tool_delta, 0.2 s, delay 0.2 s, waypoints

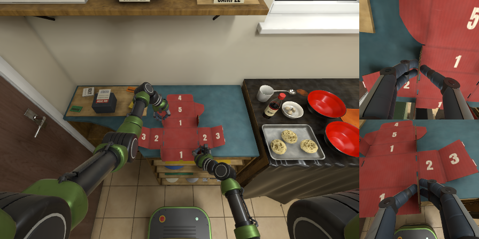R 115 851 350, -1 67 74, 100 0 1, 0, tips 0 -10 146, 12 8 147, -12 7 147. L -105 844 550, 0 100 -5, 100 0 2, 2, tips 0 10 145, 12 -9 147, -12 -9 147. Base. Head 0 57. Camera 905, 0 84 54, 100 0 0

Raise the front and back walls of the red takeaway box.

R500500500500500499499t500524485i500480489m500480489 L500500500500500501498t500486493i500512495m500512495 B500499500
